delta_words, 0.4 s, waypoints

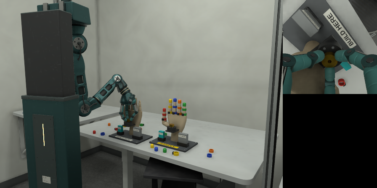R -82 337 1352, 0 100 0, -96 0 30, 22, tips 0 -19 150, 16 9 151, -18 10 151. Base. Camera 459, 0 14 99, 100 0 0

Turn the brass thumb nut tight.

R right 0 tipaway 0t500500500i500500500m501500499 B500500500
